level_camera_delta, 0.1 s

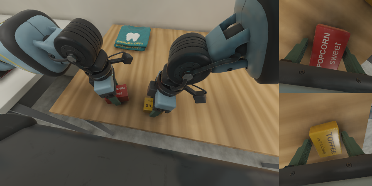R 54 320 148, -17 99 2, -15 -1 -99, 69. L -93 317 196, 13 99 3, 20 1 -98, 76. Base. Head 10 58. Camera 337, 0 85 53, 100 0 0

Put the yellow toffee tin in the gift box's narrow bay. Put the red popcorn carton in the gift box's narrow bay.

R500500500500500500497 L500500500500500500498 B500500500 E500500
